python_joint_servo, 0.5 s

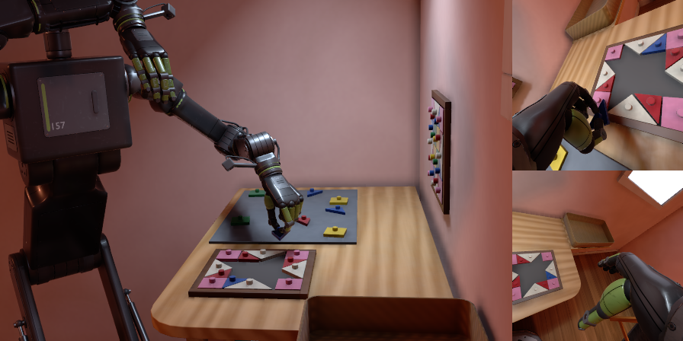R joints 118 6 -81 97 -99 99 -91, 420 75 1197, 0 0 -100, 100 0 0, 96, tips 15 -12 123, 21 106 124, 4 106 125, -13 107 122, -28 104 102. L joints 1 51 -7 112 39 -65 20, 444 355 836, -1 0 -100, -100 4 1, 3, tips 17 -33 107, 18 -57 108, 7 -45 63, -10 -43 56, -22 -42 50. Torso joints 439. Base. Camera 1556 -439 1311, -81 54 -23, 56 83 -6
right.servo_j([2.052, 0.102, -1.421, 1.686, -1.720, 1.720, -1.581])
right.gripper.move(0.096)
right.move_thumb(0.015, -0.012, 0.123)
right.move_index(0.021, 0.106, 0.124)
right.move_middle(0.004, 0.106, 0.125)
right.move_ring(-0.013, 0.107, 0.122)
right.move_little(-0.028, 0.104, 0.102)
left.servo_j([0.020, 0.888, -0.118, 1.953, 0.685, -1.139, 0.358])
left.gripper.move(0.003)
left.move_thumb(0.017, -0.033, 0.107)
left.move_index(0.018, -0.057, 0.108)
left.move_middle(0.007, -0.045, 0.063)
left.move_ring(-0.010, -0.043, 0.056)
left.move_little(-0.022, -0.042, 0.050)
torso.move(0.439)
base.move(0.000, 0.000, 0.000)

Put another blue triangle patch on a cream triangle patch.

right.servo_j([2.053, 0.101, -1.421, 1.686, -1.719, 1.720, -1.580])
left.servo_j([0.274, 0.622, -0.278, 1.868, 0.270, -1.432, 0.713])
left.gripper.move(0.000)
left.move_thumb(0.018, -0.036, 0.104)
left.move_index(0.019, -0.051, 0.105)
